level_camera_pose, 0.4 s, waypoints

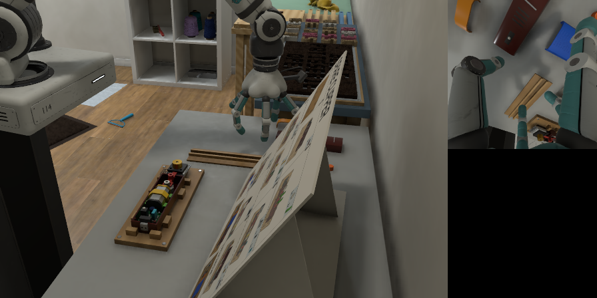R 94 491 975, -1 100 0, -57 -1 -82, 96, tips 0 -61 147, 111 -36 131, 31 43 147, -31 43 147, -112 -37 129. Base. Camera 1364, 0 50 87, 100 0 0
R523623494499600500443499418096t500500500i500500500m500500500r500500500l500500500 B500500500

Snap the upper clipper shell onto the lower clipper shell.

R549625500500600500467500406074t500514500i501500498m493491500r507491500
